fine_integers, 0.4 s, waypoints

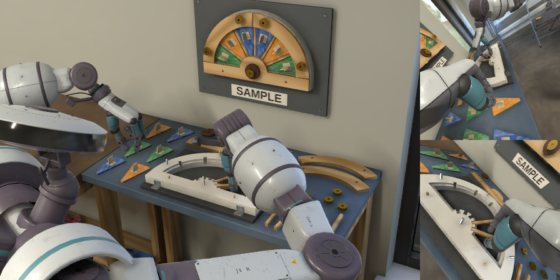R 720 134 882, -2 -4 -100, 73 68 -4, 8, tips 21 38 154, 24 76 155, 9 56 82. L 558 433 936, 6 -8 -100, -57 82 -10, 4, tips 21 -41 153, 24 -76 155, 9 -54 93. Camera -110 -924 1755, 51 72 -48, 80 -60 -5
72025,13392,88222,-12541,-28731,668,757,2067,3804,15363,2353,7601,15533,885,5600,8250,55776,43348,93619,-9240,29616,-1442,418,2120,-4051,15344,2358,-7572,15518,858,-5447,9273

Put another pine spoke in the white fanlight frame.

72210,12932,90288,-12172,-28910,537,695,2174,3940,15363,2326,7723,15538,886,5532,9040,55774,43345,93619,-9239,29616,-1442,418,2123,-4044,15371,2324,-7604,15522,858,-5444,9281
